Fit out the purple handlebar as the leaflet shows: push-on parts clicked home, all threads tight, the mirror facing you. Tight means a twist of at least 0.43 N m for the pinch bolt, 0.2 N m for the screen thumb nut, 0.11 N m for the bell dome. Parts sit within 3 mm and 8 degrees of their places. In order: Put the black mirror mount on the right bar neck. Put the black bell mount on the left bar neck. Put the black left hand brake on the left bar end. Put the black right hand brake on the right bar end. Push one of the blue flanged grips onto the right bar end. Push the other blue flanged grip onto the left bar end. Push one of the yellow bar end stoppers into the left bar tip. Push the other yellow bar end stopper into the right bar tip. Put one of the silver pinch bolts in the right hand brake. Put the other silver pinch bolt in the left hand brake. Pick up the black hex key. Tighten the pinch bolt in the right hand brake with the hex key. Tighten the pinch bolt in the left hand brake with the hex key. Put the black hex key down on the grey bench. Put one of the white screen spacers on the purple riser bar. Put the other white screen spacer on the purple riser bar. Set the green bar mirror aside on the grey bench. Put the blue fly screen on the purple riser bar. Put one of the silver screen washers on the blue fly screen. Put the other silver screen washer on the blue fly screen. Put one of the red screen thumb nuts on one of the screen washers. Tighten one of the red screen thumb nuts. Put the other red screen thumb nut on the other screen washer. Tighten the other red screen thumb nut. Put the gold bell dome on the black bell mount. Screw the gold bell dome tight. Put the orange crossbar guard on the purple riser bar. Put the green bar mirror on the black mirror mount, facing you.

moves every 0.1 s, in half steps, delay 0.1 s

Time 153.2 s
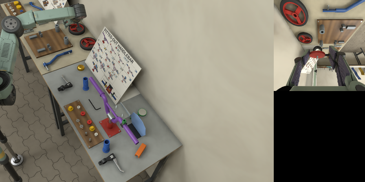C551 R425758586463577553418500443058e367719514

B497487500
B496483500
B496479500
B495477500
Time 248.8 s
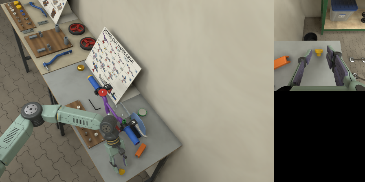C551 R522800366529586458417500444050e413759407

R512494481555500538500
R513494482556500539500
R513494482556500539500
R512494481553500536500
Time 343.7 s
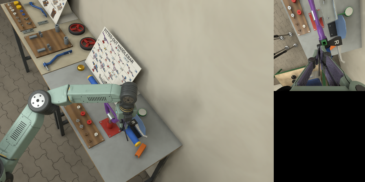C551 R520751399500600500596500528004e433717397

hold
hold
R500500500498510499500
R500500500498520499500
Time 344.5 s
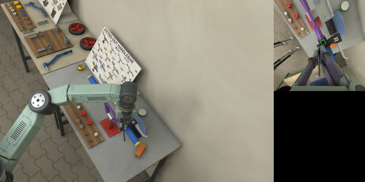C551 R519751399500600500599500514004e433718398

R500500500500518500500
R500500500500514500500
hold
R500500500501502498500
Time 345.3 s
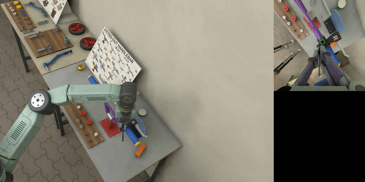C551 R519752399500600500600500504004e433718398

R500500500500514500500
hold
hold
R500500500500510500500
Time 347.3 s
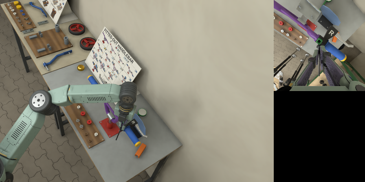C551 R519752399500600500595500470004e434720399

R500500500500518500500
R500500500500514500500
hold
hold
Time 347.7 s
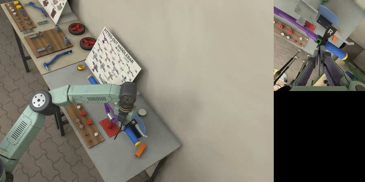C551 R519752399499600500593501462004e434720399

R500500500500510497500
R500500500500518497500
R500500500500514500500
hold
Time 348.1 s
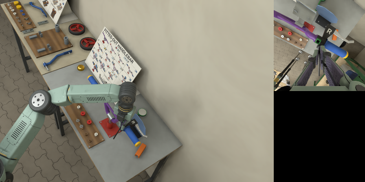C551 R519752399500600500590500456004e433720399

R500500500500500500500
hold
R500500500500502500500
R500500500500510500500
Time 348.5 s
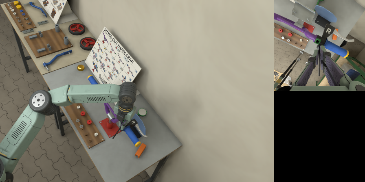C551 R519752399500600500589500454004e433720399

R500500500500516500500
R500500500498512499500
hold
R500500500500502500500
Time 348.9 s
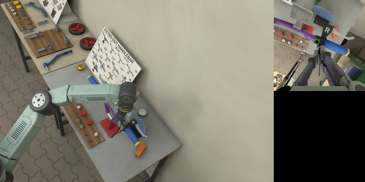C551 R518752399500600500585500447004e433721399

hold
hold
R500500500500510500500
R500500500500518500500
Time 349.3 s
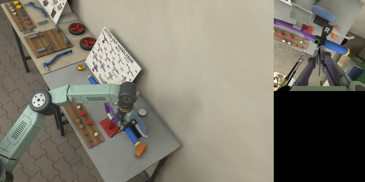C551 R518752399500600500584500446004e433721399

hold
R500500500500504500500
hold
hold
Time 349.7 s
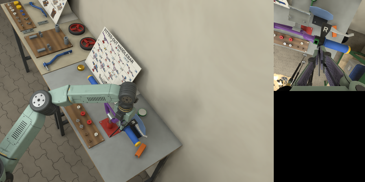C551 R518752399500600500579500439004e433721399

R499500502498548499500
R497500503498598499500
R499500504500618500500
R499500504500616500500
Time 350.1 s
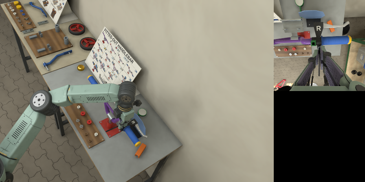C551 R518752399500600500545500411004e433723400

R500500506500620500500
R500500506500610500500
R500500503501570498500
R500500500501524498500
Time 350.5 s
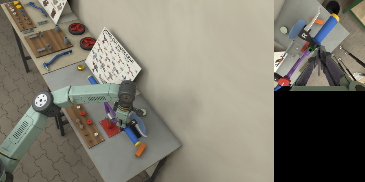C551 R518752400500600500466500406004e435726401

hold
hold
R502500501499542502500
R503500503499582502500
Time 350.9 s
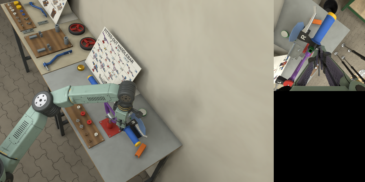C551 R518752400500600500462501408004e435726401

R503500503500598500500
R503500503498598499500e498496499
R504500501498600499500
R504500501500602500500
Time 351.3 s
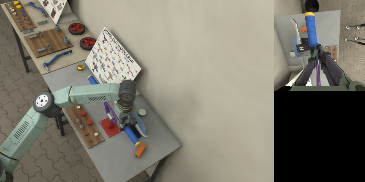C551 R518752401500600499409500459004e436727401

R506500500500600500500
R506500500500594500500
R503500500500558500500
R501500498498522499500
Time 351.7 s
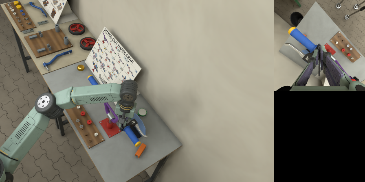C551 R519752401499600500403499526004e437728401

hold
hold
R501500498500536500500e498494499
R504500498500572500500e494486495
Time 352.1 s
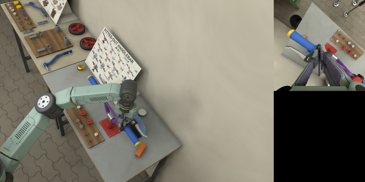C551 R519752401500600500405500532004e437728401

R504500498500586500500
R503500497500586500500
R503500497500586500500
R503500497500582500500
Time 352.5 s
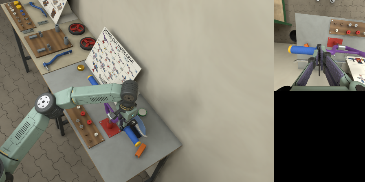C551 R520752401500600500441500581004e437727400

R503500497500556500500
R501500498501526498500
hold
hold
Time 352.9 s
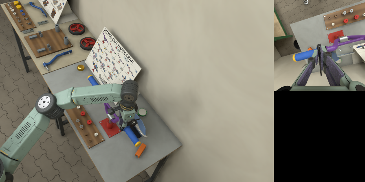C551 R520752401500600500468500595006e438728400

hold
hold
R500500500500492500500
R500500500500480500500
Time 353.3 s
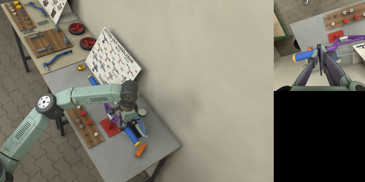C551 R520752401500600500467500594006e438728400

R499500502502474501500
R499500502502474501500
R499500502500480500500
hold
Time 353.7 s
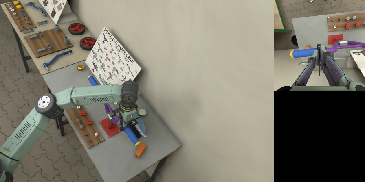C551 R520752401500600500450500587004e438727400

hold
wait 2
R500498500
R500494500500498500500
R500488500
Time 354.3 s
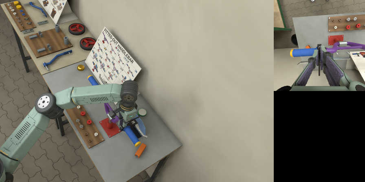C551 R520752401500600500448500586004e438727400

R500482500
R501478498
R501482498
R497486500500496500500
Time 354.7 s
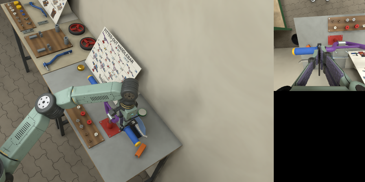C551 R520748401500600500448500585004e438725399

R486482501503476497500
R473476503505450494500
R460480503506428490500
R454492504506414487500
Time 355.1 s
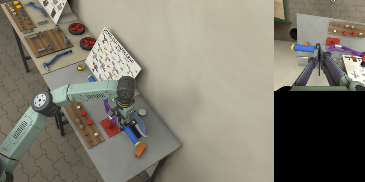C551 R518744401502600502433500574004e435723400

R452498506505408486500
R454496504502406483500
R458498503499408483500
R459498504497406482500
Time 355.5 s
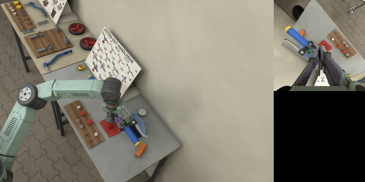C551 R507743402510599511401509510004e420719405

R461498505494406479500
R461498505494408479500
R461496505492408479500e454504510
R462496504489406479500e458506508
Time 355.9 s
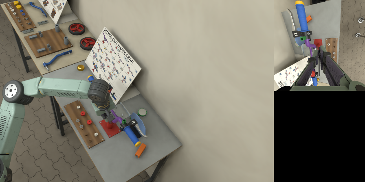C551 R498743403516597517420523445004e407716406

R465498506486408480500e456496501
R468498506487414481500e468506506
R479498503492446488500e485516511
Re498512506
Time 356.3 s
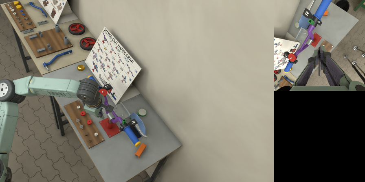C551 R491742404519596520472524407004e398717407

hold
R500500500
R500500500500500500500
B508503500
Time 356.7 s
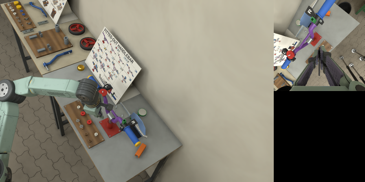C551 R490742404518596520475524406004e398718408

R500500500 B521507500
B536512500
B548515499
B554517499
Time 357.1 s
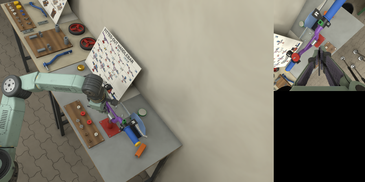C551 R497742413519596520476524406004e402718415

B555517499
B551517500
B542514500
B530510500
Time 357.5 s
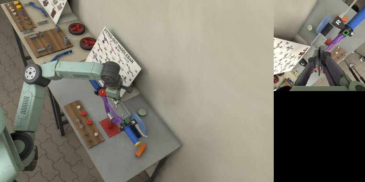C551 R512742432518596519475523406004e417718434

B515505500
hold
hold
hold
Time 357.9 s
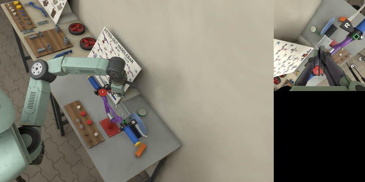C551 R515742436518596519475524406004e423718441

hold
hold
hold
R485498502494462492500
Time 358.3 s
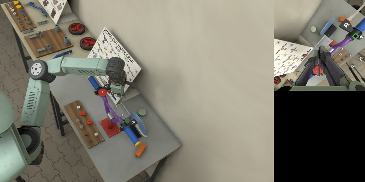C551 R515742436518596519475524406004e422718440

R471498506486426485500
R462496509483412483500
R464496508482412484500e469506502
R464496508481410486500e473512506
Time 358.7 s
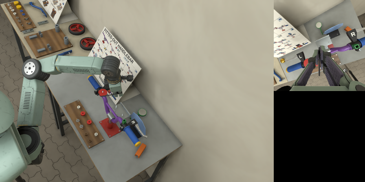C551 R509741438518596520527515405004e416716439

R465498512481412486500
R464496514481412488500
R464496511480410490500e467484487
R465496512480412493500e480504498
